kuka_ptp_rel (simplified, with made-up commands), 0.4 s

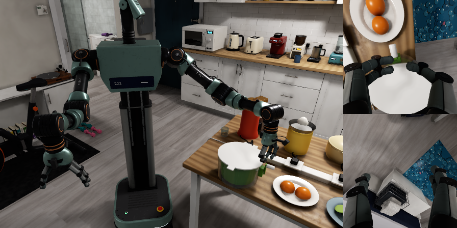R joints 57 0 58 0 -115 -90, 656 -237 271, 0 0 -100, 0 100 0, 126, tips 0 -75 146, 12 74 147, -12 74 147. L joints 27 48 65 42 -93 105, 515 602 168, 10 3 -99, 56 -83 3, 24, tips 0 21 129, 12 -20 131, -12 -20 131. Torso joints 754. Camera 1324 54 858, -88 11 -46, 13 99 -1

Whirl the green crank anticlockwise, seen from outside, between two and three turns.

R: PTP_REL {A1 0.13, A2 -0.05, A3 -0.23, A4 -0.03, A5 0.10, A6 0.03}
L: PTP_REL {A1 1.70, A2 2.07, A3 2.93, A4 1.54, A5 -4.30, A6 1.33}
SET_torso({t1 -35.3})
